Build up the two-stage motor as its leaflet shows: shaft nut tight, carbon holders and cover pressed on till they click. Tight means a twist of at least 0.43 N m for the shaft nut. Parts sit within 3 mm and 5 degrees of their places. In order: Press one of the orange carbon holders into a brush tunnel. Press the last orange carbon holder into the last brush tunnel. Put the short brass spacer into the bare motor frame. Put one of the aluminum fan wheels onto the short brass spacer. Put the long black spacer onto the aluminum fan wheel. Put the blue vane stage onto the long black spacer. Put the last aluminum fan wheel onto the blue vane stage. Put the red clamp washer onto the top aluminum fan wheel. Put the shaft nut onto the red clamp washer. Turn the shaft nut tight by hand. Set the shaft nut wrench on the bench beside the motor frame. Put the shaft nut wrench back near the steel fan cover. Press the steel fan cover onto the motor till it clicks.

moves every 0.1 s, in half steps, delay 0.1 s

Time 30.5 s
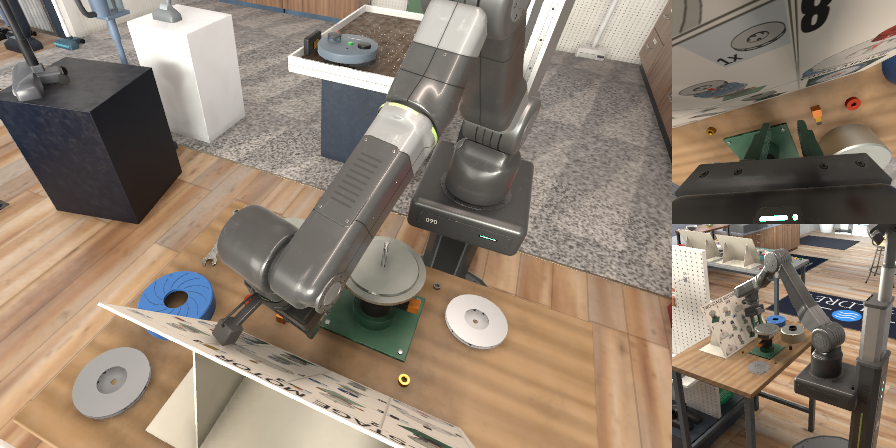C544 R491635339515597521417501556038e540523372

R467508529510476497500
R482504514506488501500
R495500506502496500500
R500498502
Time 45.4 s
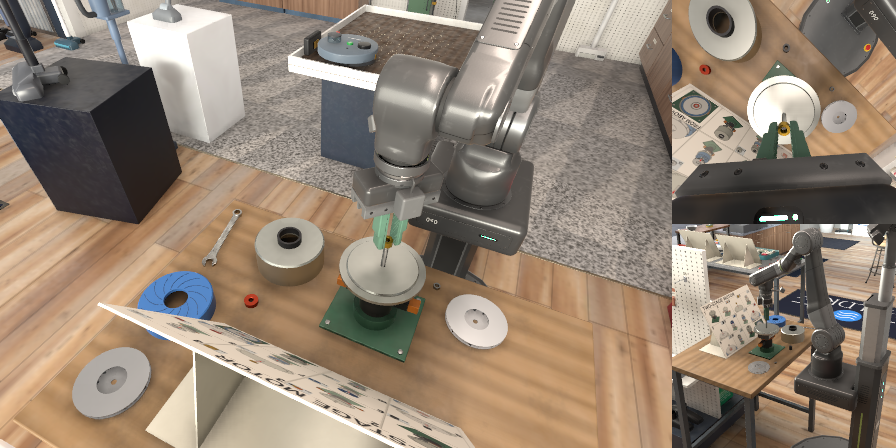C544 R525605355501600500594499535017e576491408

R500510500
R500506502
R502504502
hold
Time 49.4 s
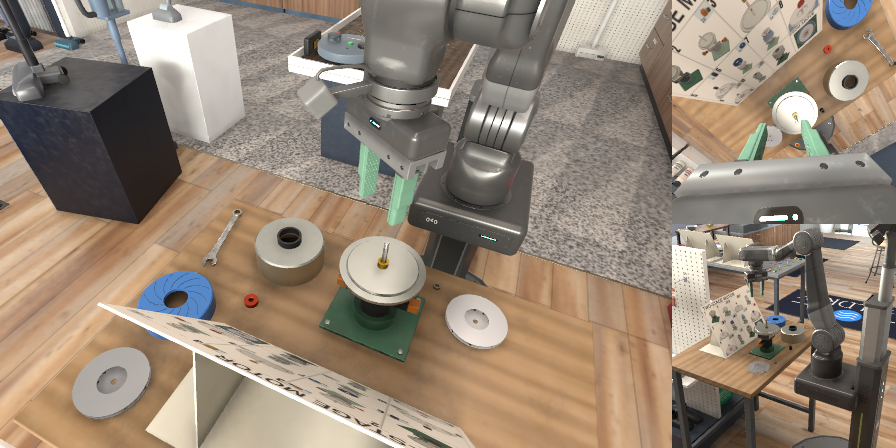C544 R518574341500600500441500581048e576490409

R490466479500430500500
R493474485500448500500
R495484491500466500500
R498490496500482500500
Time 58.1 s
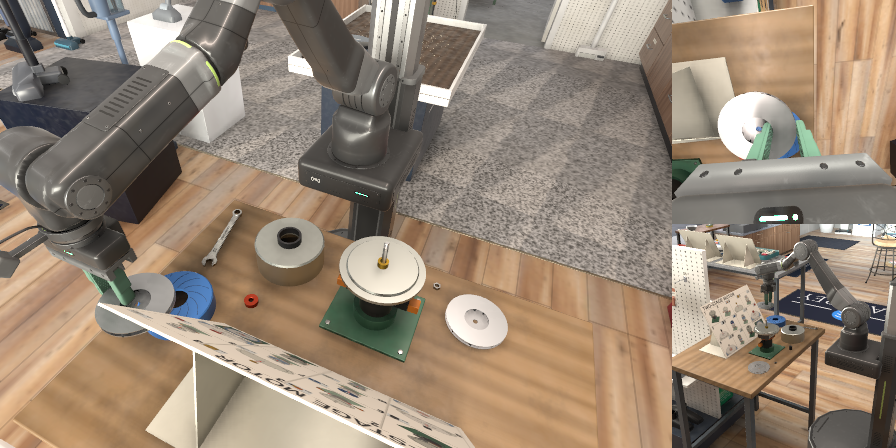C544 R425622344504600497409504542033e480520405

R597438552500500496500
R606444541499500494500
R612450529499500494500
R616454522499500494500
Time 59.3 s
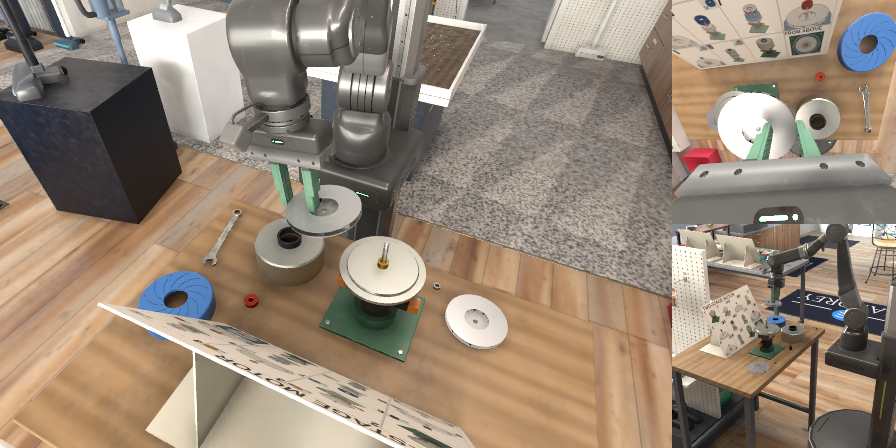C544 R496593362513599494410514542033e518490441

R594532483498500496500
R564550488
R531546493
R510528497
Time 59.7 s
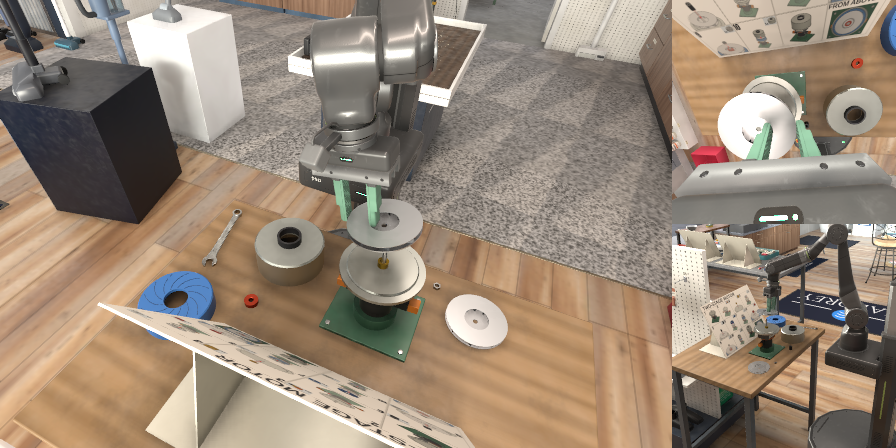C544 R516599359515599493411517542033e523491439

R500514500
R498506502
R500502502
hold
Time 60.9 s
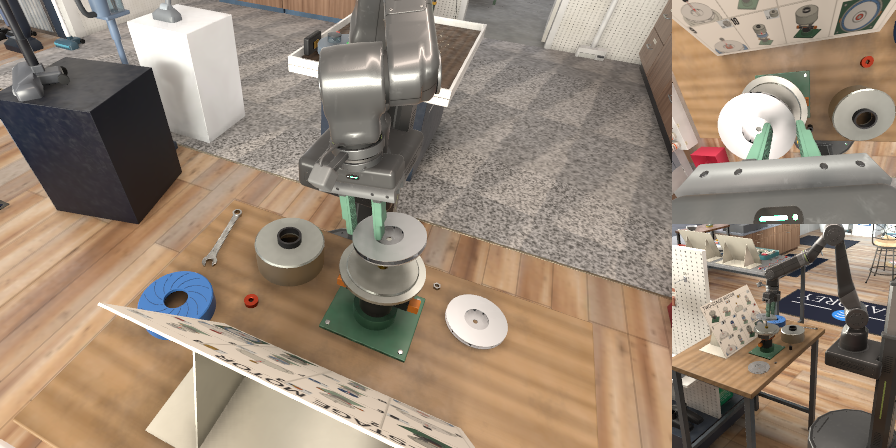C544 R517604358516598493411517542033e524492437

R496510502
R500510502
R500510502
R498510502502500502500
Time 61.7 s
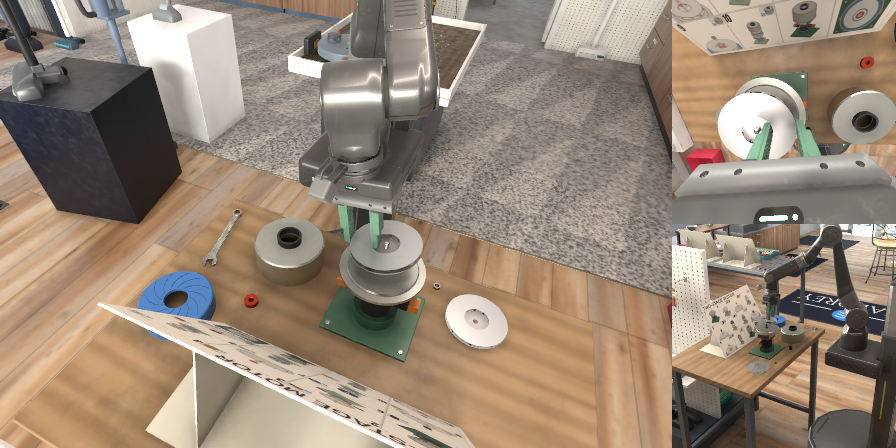C544 R517608358513599494410514541033e524493433

R500498502507500515500
R500498502505500513500
R500502502503500510500
R500504502503500506500
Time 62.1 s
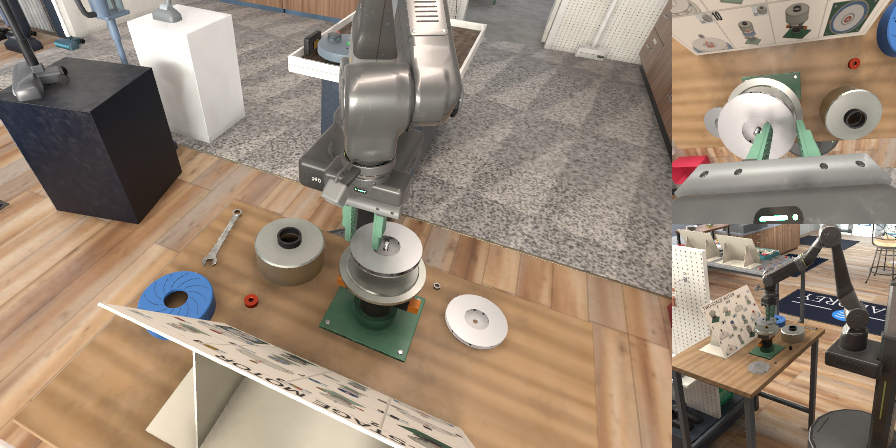C544 R517608358503600499409503542033e526493432

R500508502
R500510502
R500510502
R500510502
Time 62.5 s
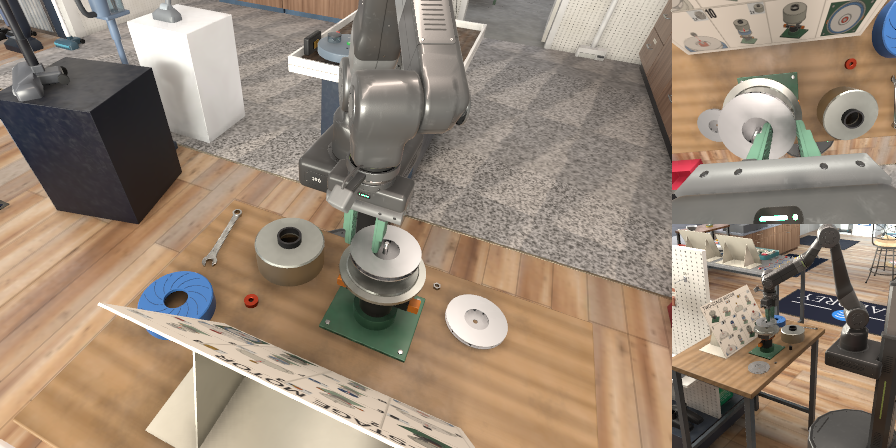C544 R517610358500600501409500542033e527494430

R500510502
R500510502
R500510502
R500508502
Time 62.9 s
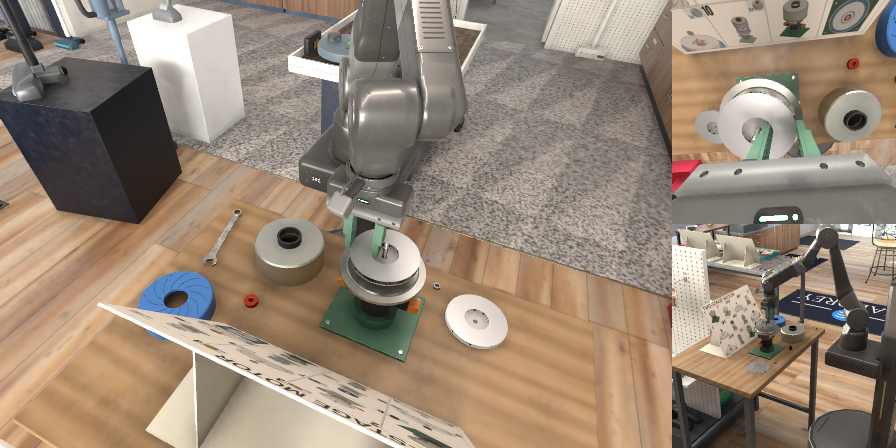C544 R517612358500600501409500542033e527495429

R500506502
R498504502500500500510
R498502504500500500505
hold
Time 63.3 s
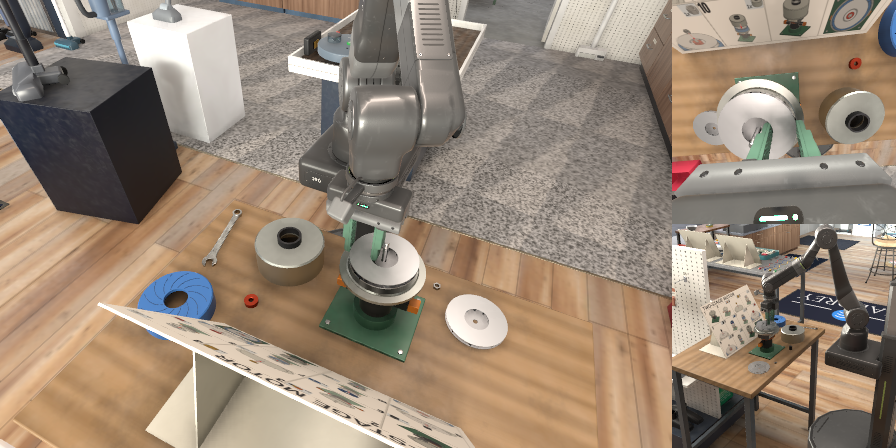C544 R517614358500600501409500542033e527495428

hold
hold
hold
hold
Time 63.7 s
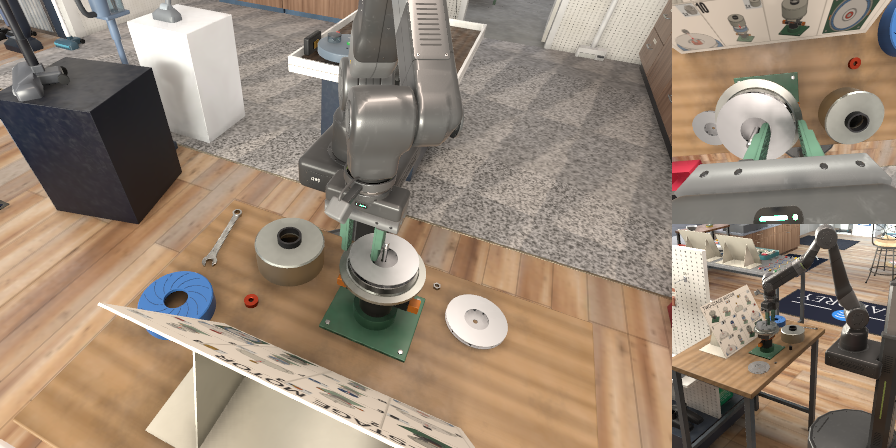C544 R516614358500600501409500542038e527495428

hold
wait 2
R498480502
R498460502
R500444502
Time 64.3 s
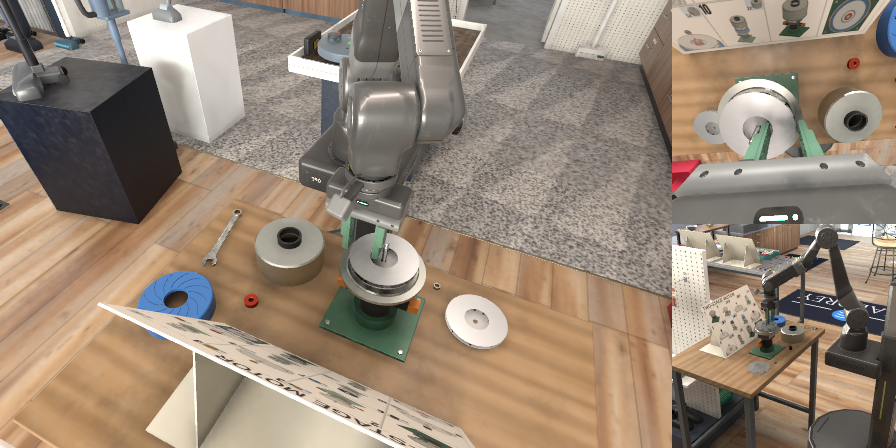C544 R516611358500600501409500542038e527495429

R501440506500498500500
R502442524500486500500
R501456548500470500500
R503502571500460500500
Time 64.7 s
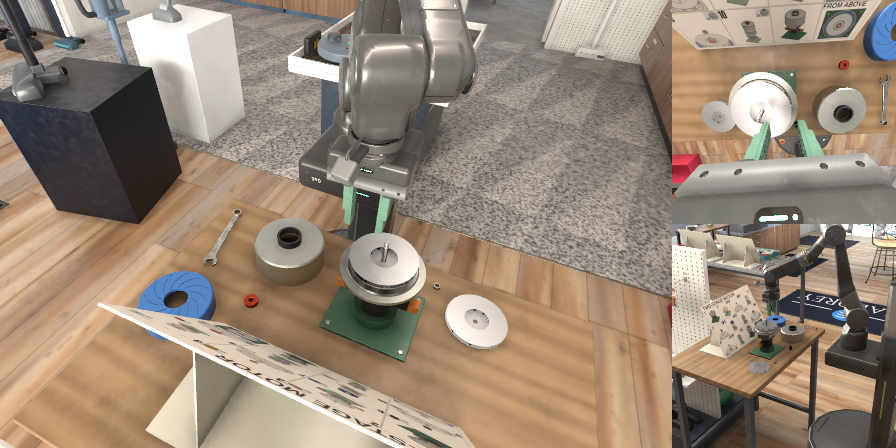C544 R517600362500600500406500535038e526492437

R506550581500456500500
R505582573500454500500
R504596561500454500500
R503604551500452500500
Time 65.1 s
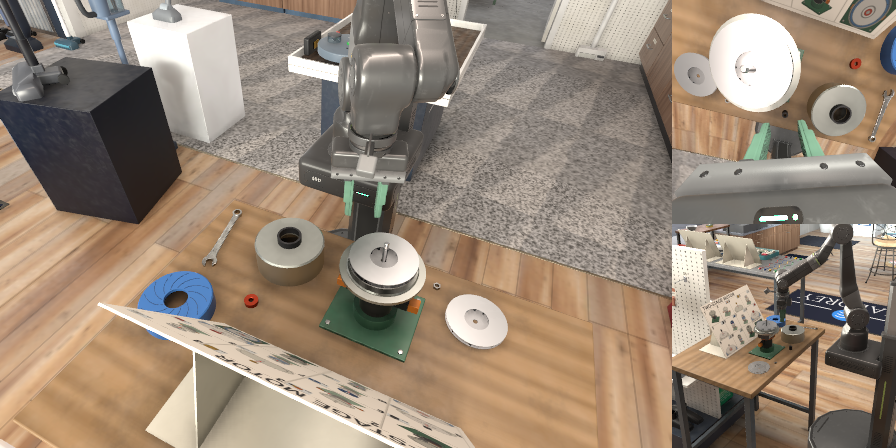C544 R518611377500600500400500502038e526489445

R502604544500454500500
R502586536500462500500
R501564526500472500500
R500538518500482500500
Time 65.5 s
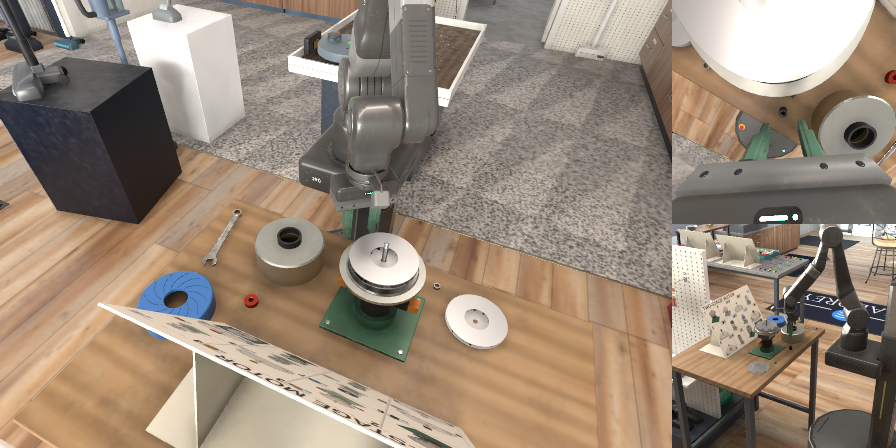C544 R518632386500600500404500472038e528493433

R499520510500490500500
R499508506
hold
hold
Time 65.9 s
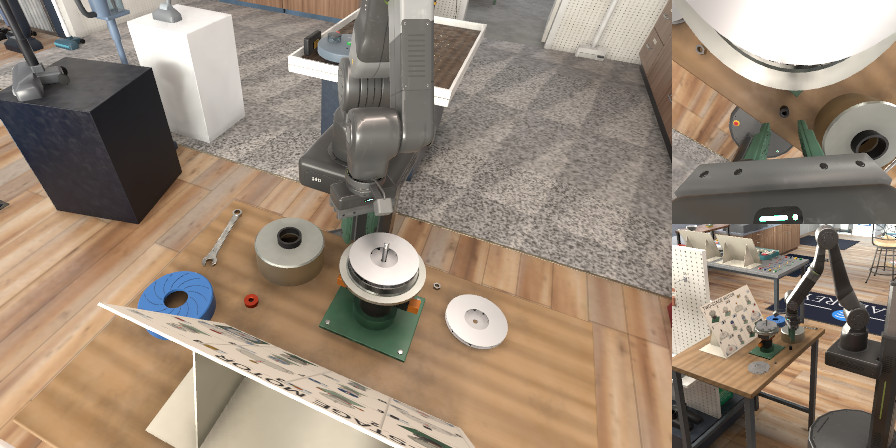C544 R518636388500600500406500465038e529495428

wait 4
R498500500
hold
hold
hold
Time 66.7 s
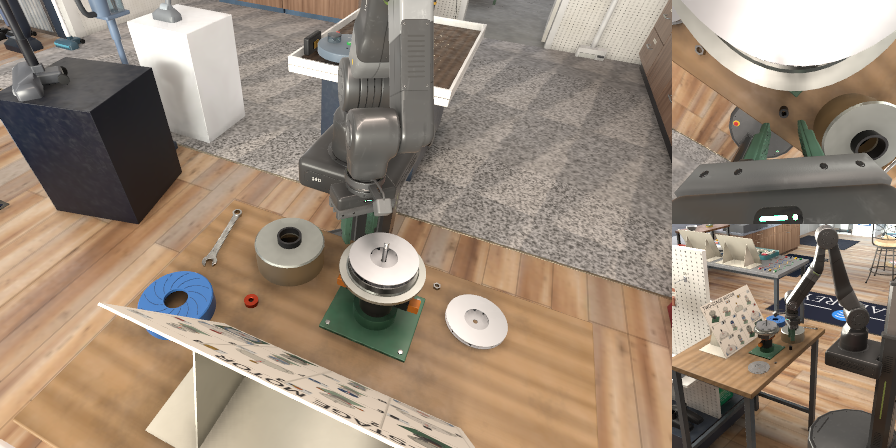C544 R518636387500600500406500465038e529495428

R500532498
R500562496500500498500
R498562496500500498500
R498542500
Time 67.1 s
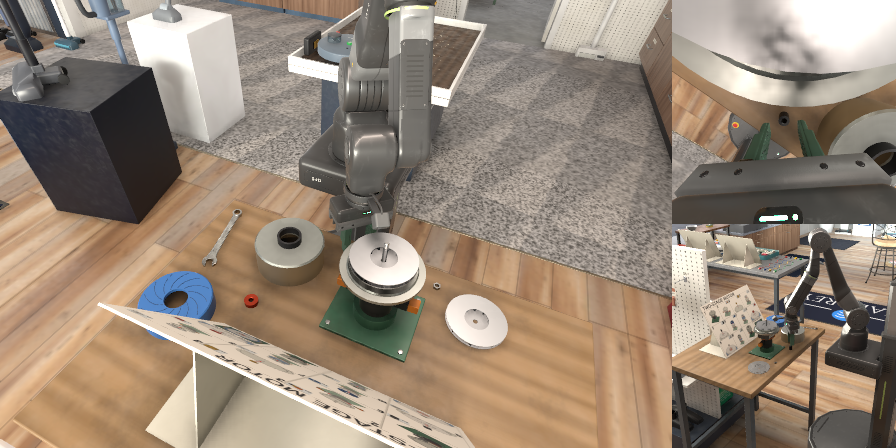C544 R518645387500600501406500465038e530499420

R500524502
R500512502
hold
hold
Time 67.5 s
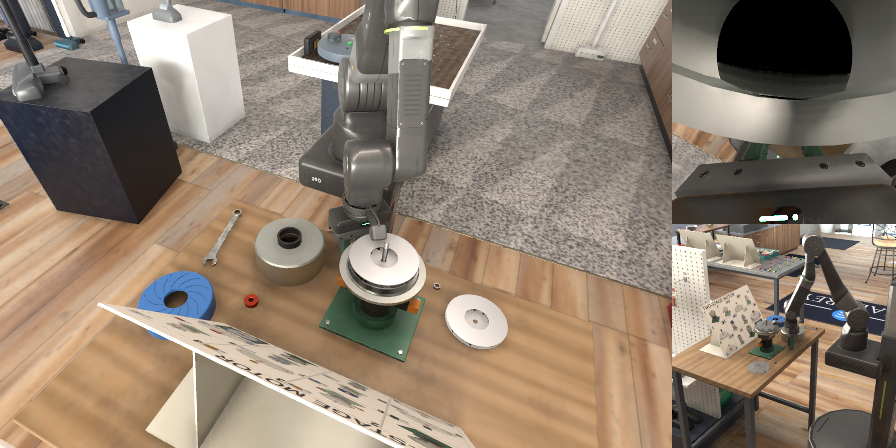C544 R518650386500600500406500465038e531503413

R500498502500500500462
hold
R500500502
hold
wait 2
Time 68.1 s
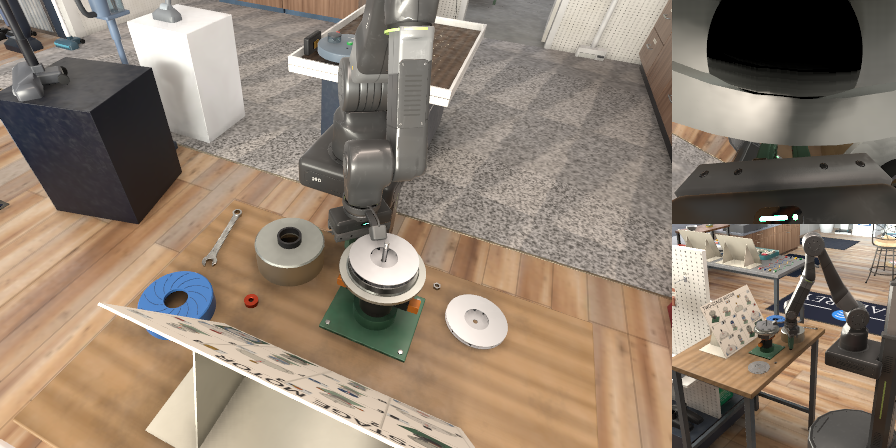C544 R518650387500600500406500465016e531503413

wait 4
R500478502
R500456500
R500434498
R501418492
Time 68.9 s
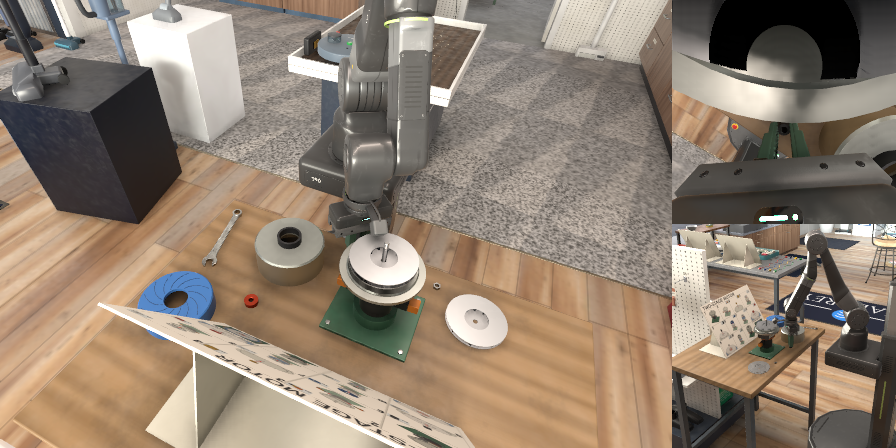C544 R518645386500600500406500465016e530500418

R504404484
R504394476
R505392468
R506394462
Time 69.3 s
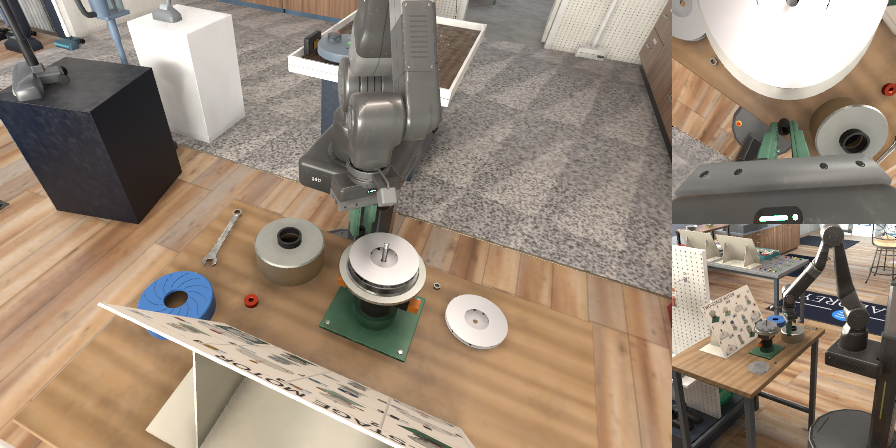C544 R519625383500600500406500465016e528492437

R511400451
R514408437
R518422421
R519438413
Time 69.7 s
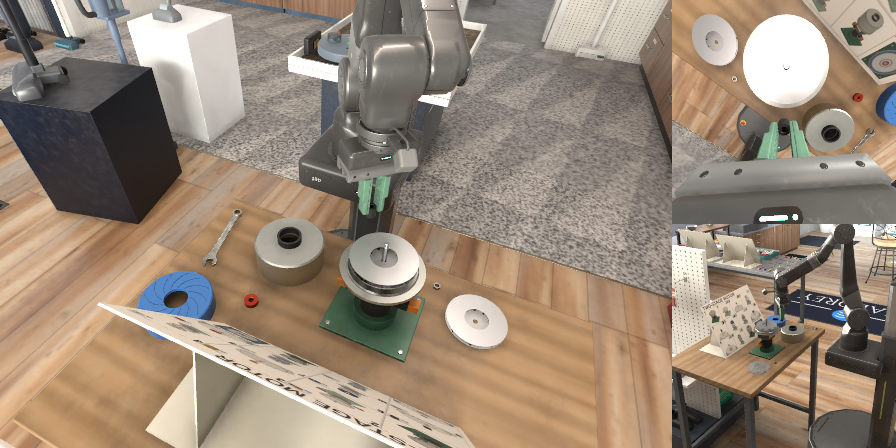C544 R521605374500600500406500465016e527489446

R518474423
R514506441
R507520467
R501520490
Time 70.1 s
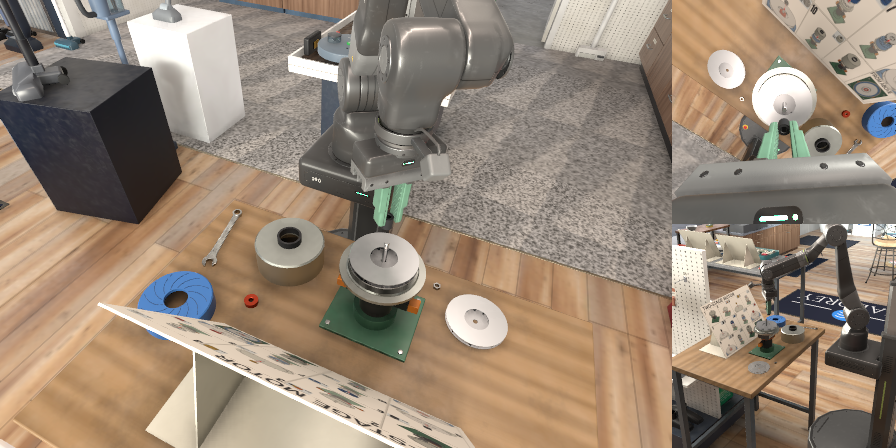C544 R525596356500600501406500465016e529492436

R500514502
R500508504
hold
R498500502
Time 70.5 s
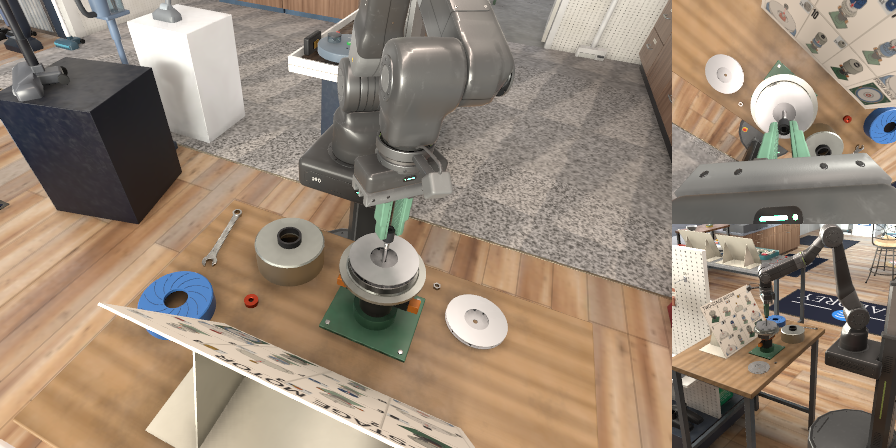C544 R525600355500600500406500465016e529493434

hold
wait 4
R500502502500500502500
R502506500
R502508500
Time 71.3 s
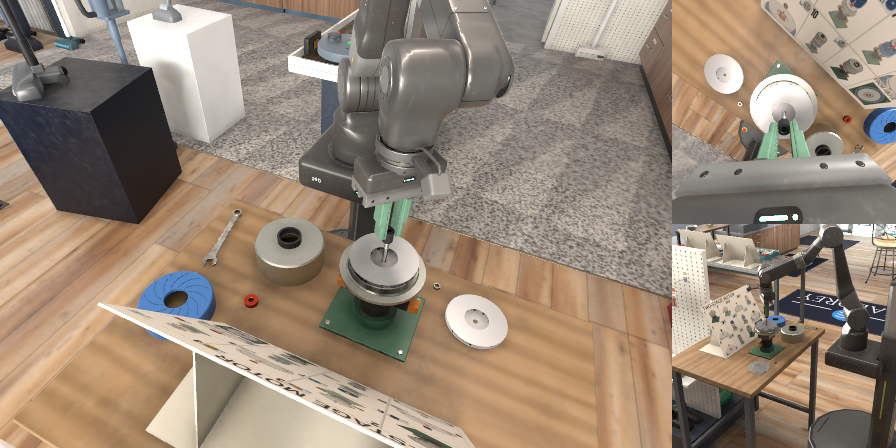C544 R525600355500600500406500465016e529493433

R500508502
R498508502
R498510502
R500510502
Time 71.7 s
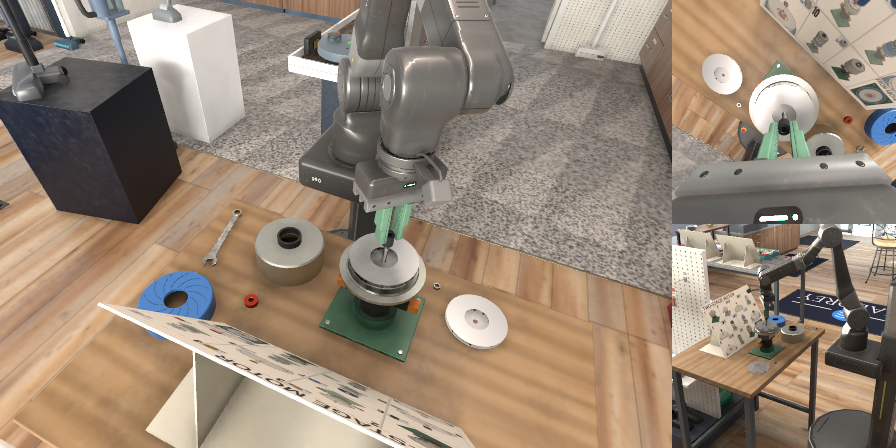C544 R525602355499600500406500465016e530493432

R500508502
R500508502
R498510502
R500510502498500500500
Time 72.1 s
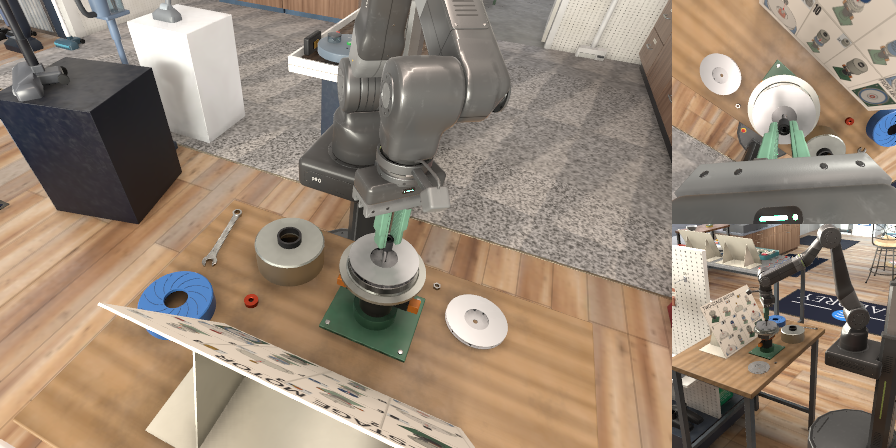C544 R525604355499600500406500465016e530494431

R500508502
R500508502
R500510502
R500510502
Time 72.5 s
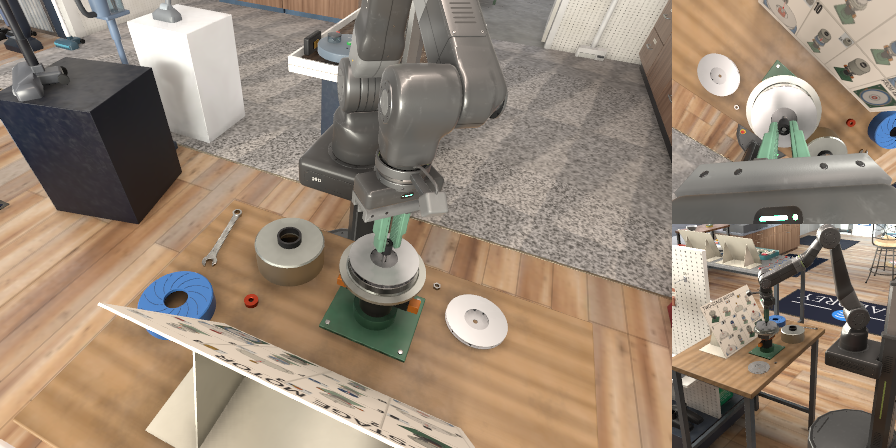C544 R525607355499600500406499465016e530494430

R500508502
R498508502
R498510502
R500510502
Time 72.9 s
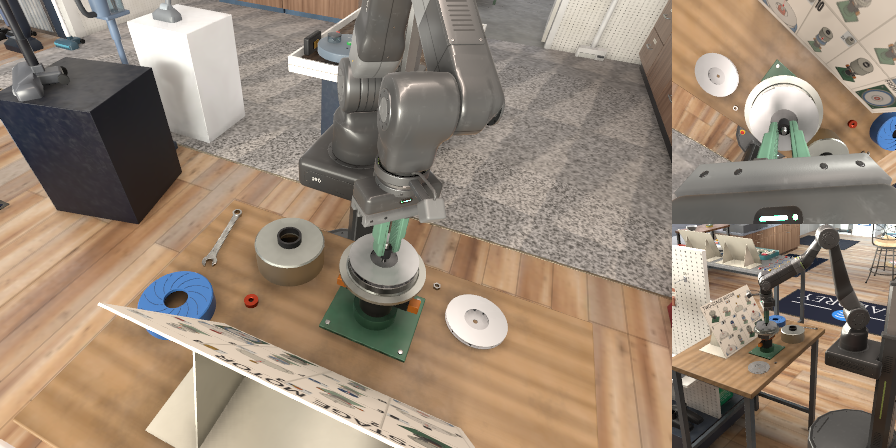C544 R525609355499600500406499465016e530495429

R500508502
R500508502
R500506502
R500504502500500500510
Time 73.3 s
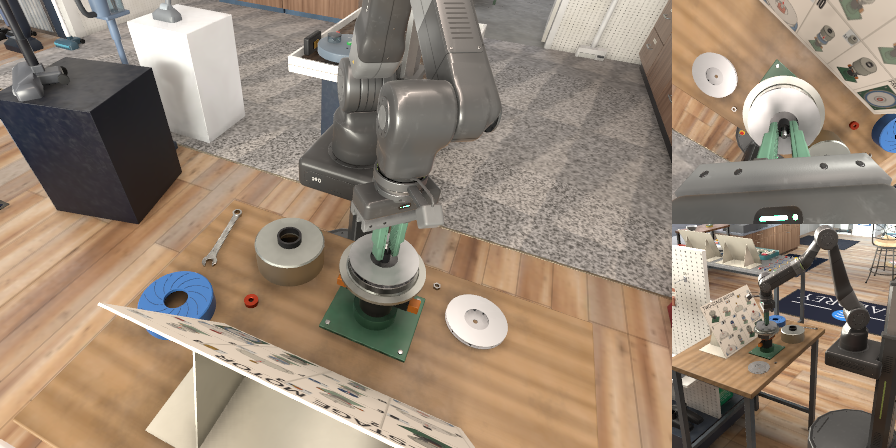C544 R525611354499600500406499465016e530495428

hold
hold
hold
hold
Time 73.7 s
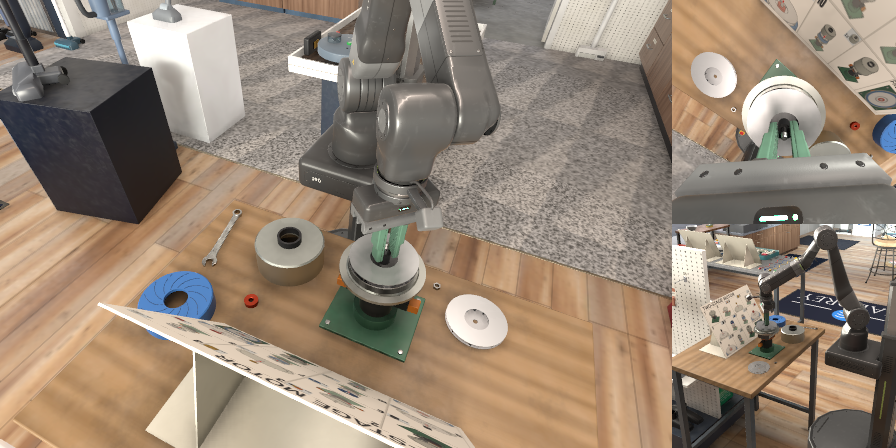C544 R525612354499600500406499465026e530496427

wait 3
R498484502
R498468502
R500456502
R496450504
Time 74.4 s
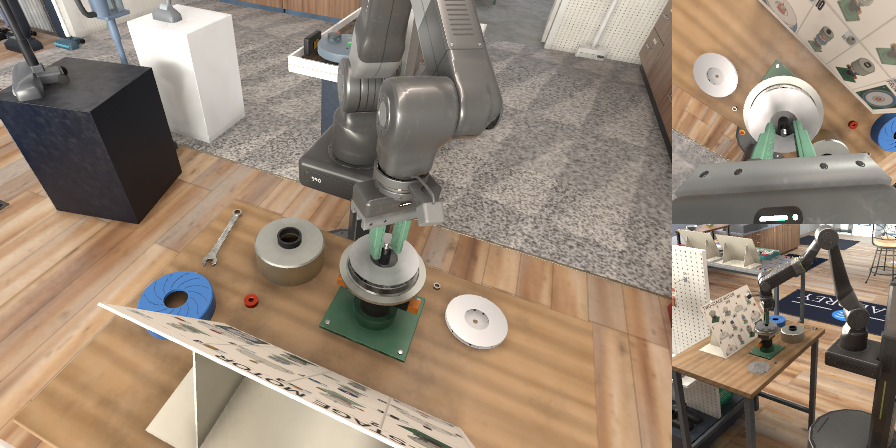C544 R525609354499600500406499465026e530495429

R467454505
R433464507500500500532
R401488508
R381514508
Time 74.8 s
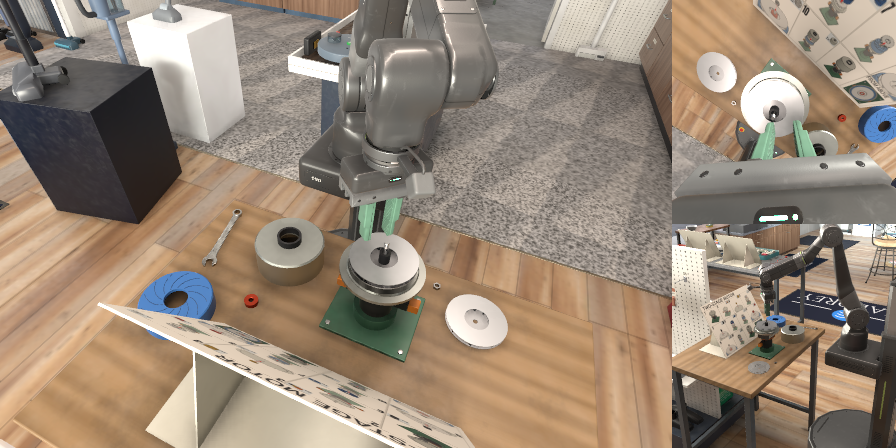C544 R518599355500600500406499465026e527493434

R374532509
R376540510
R378548510
R383554508
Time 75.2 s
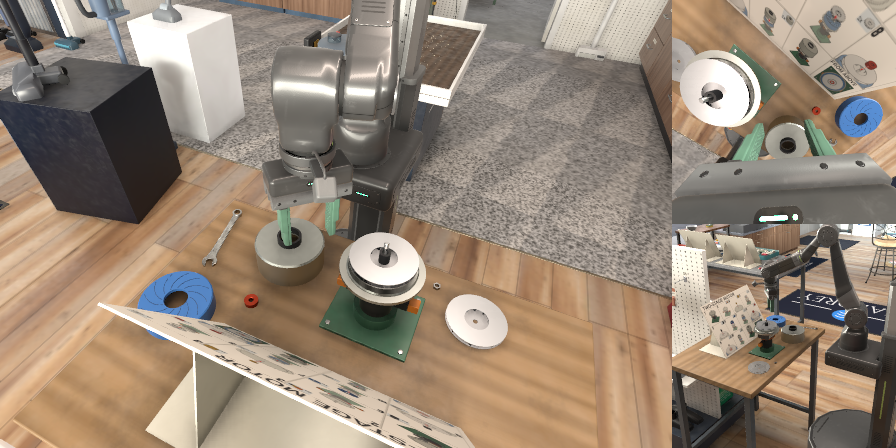C544 R492605357500600500406500465058e518495429

R387560509
R389566509
R389568509
R395568509500500500500
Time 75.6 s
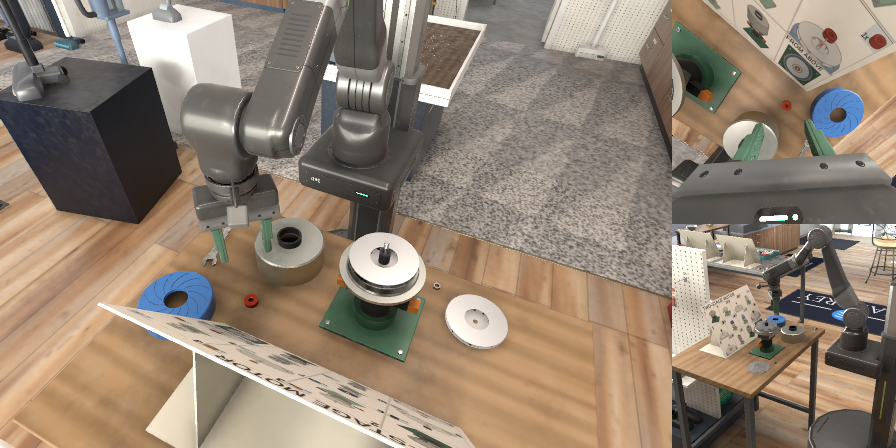C544 R467618358500600500406500465058e506501419

R413558507
R435544505
R459526504
R478512504
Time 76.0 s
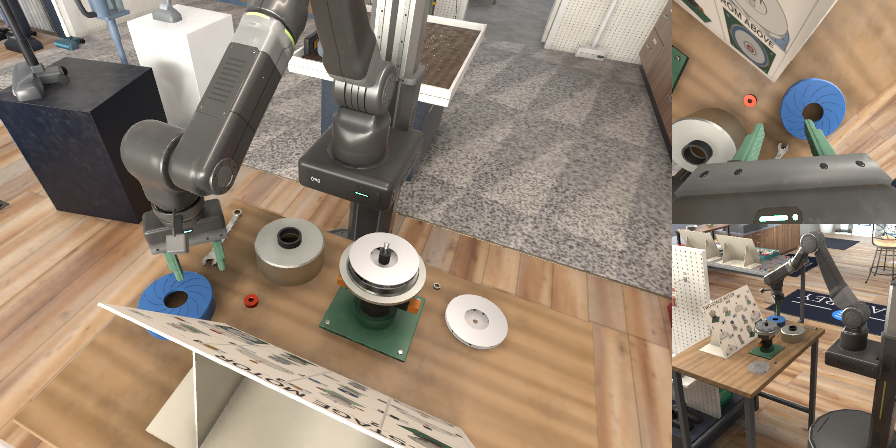C544 R448630359501600500406501465058e493509412

R494504501
hold
hold
R500498502
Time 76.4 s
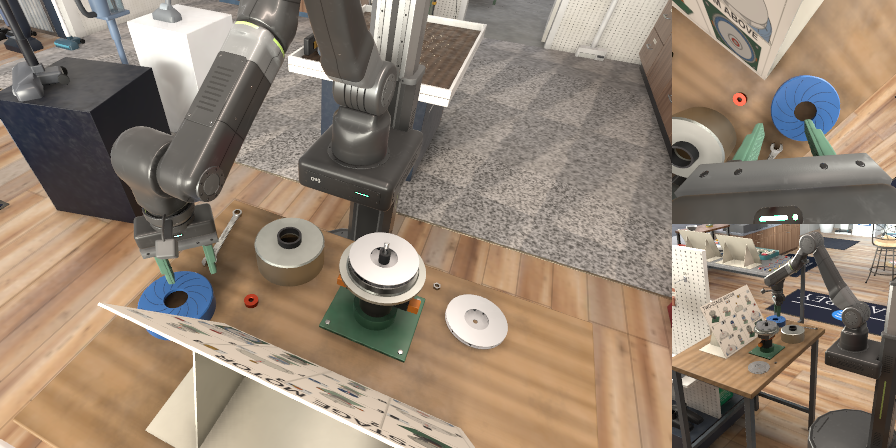C544 R445632359500600500406500465058e491511410

hold
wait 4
R504498502
hold
hold
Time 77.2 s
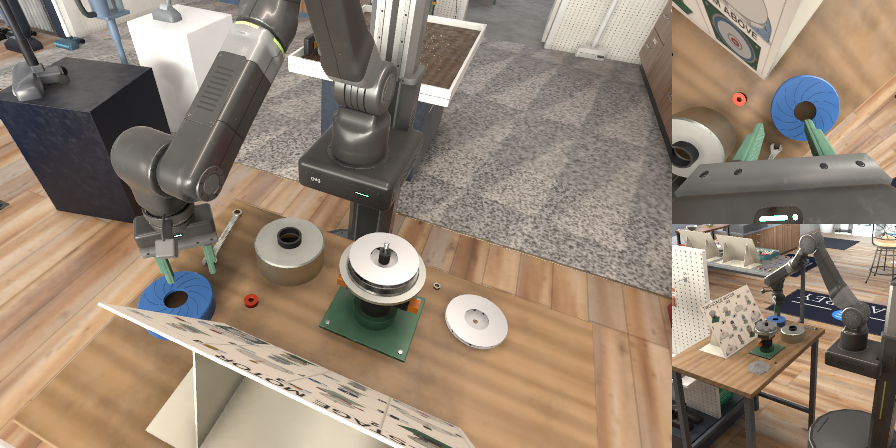C544 R445632360500600500406500465058e491511411

hold
R504534498
R504564498
R504564498
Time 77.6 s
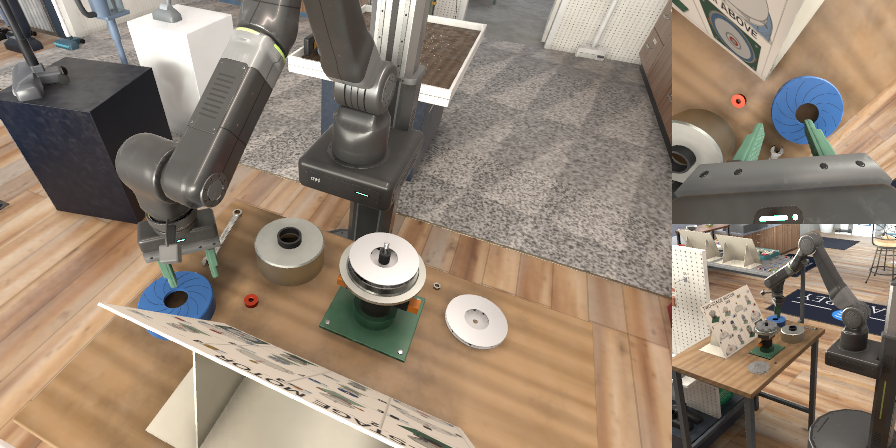C544 R446637359500600500406500465058e490512409

R502542500
R502522502
R502510502
R502504502
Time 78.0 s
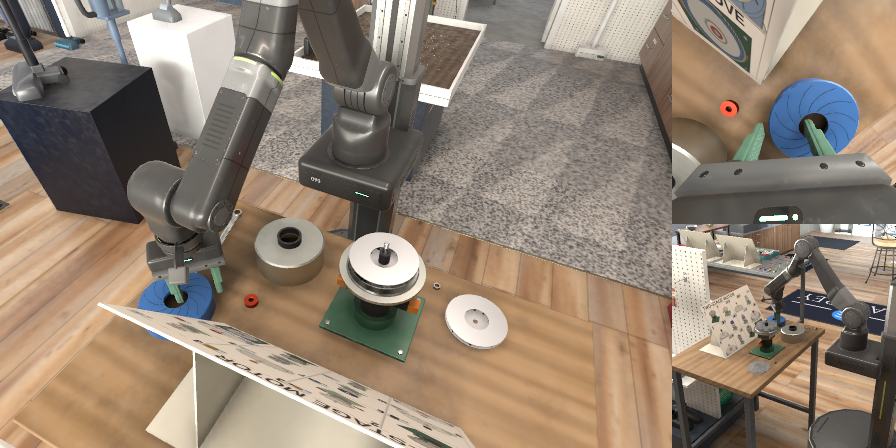C544 R446645359500600500406500465058e488517404

hold
hold
R500498500500500500460
R500500500500500500460
R500500502500500500460
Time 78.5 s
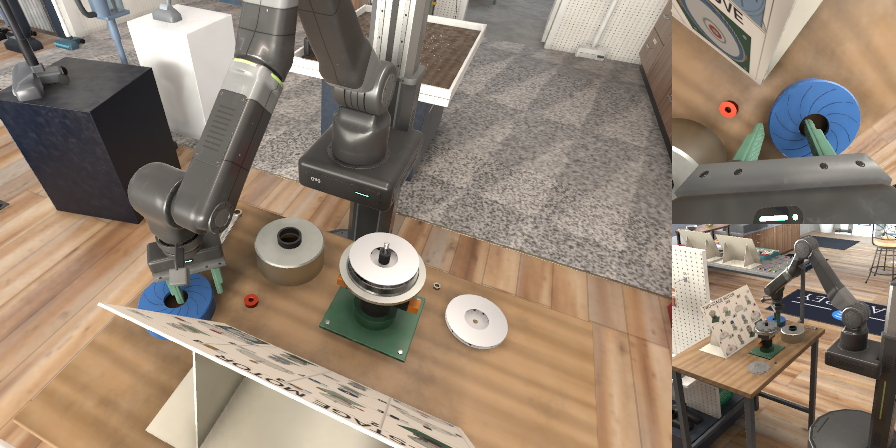C544 R446646359500600500406500465056e488517404

R502500502500500500460
R502498502500500500490
R502498502500500500490
R500498502500500500490
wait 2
R502500500
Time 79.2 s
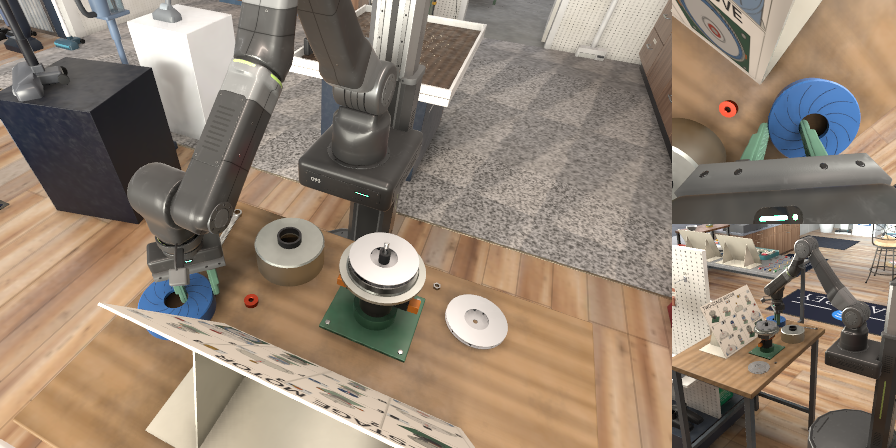C544 R446646359500600500406500465044e488517404

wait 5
R502478502
R504454502
R512430503
R526416505
